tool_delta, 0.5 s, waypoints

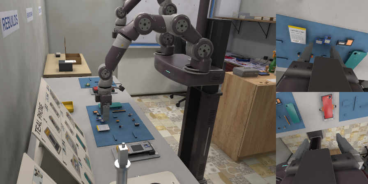R -99 250 1361, 0 100 0, -32 0 95, 94. L -135 502 979, 0 100 0, -32 0 95, 60. Base. Camera 534, 2 35 94, 100 -6 0

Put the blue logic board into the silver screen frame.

R500500500 L500500512500500500500
